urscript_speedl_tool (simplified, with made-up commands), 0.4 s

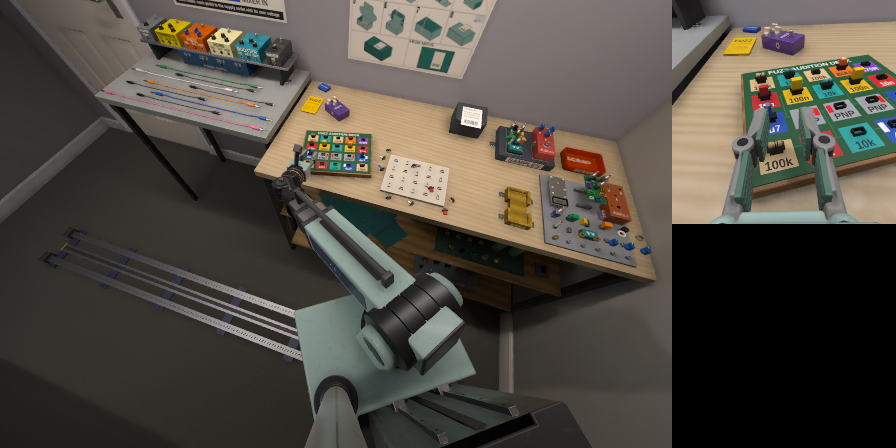R -101 705 697, 28 25 93, 96 0 -29, 29. Base. Camera 790, 0 87 49, 100 0 0

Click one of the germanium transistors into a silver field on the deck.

speedl(in_tool([0.095, 0.038, 0.068, -0.72, 0.01, 0.18]), a=5)
rq_move(179)
set_base([0.000, 0.000, 0.000])
